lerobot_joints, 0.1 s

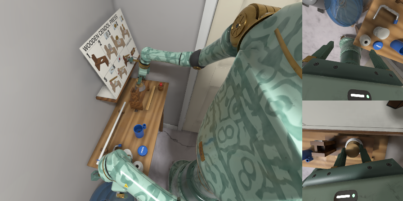R joints 11 38 7 69 68 -83 -1, 433 -534 971, 33 4 -94, 10 -100 -1, 38. L joints 21 -5 -28 82 51 -128 75, 407 61 978, 0 0 -100, 0 -100 0, 110. Torso joints 556. Base. Camera 273 158 1620, 8 -62 -78, -100 -7 -5
{"right_j1.pos": 10.8, "right_j2.pos": 38.2, "right_j3.pos": 7.1, "right_j4.pos": 69.5, "right_j5.pos": 68.1, "right_j6.pos": -82.9, "right_j7.pos": -1.3, "right_grip.pos": 35, "left_j1.pos": 20.8, "left_j2.pos": -5.0, "left_j3.pos": -28.4, "left_j4.pos": 82.2, "left_j5.pos": 50.9, "left_j6.pos": -127.8, "left_j7.pos": 75.0, "left_grip.pos": 100, "t1.pos": 555.7, "forward.pos": 0.0, "left.pos": 0.0, "turn_left.pos": 0.0}

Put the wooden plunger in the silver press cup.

{"right_j1.pos": 11.0, "right_j2.pos": 37.9, "right_j3.pos": 6.9, "right_j4.pos": 68.4, "right_j5.pos": 67.6, "right_j6.pos": -81.8, "right_j7.pos": -2.2, "right_grip.pos": 1, "left_j1.pos": 20.8, "left_j2.pos": -5.0, "left_j3.pos": -28.4, "left_j4.pos": 82.2, "left_j5.pos": 50.9, "left_j6.pos": -127.8, "left_j7.pos": 75.0, "left_grip.pos": 100, "t1.pos": 555.8, "forward.pos": 0.0, "left.pos": 0.1, "turn_left.pos": 0.0}
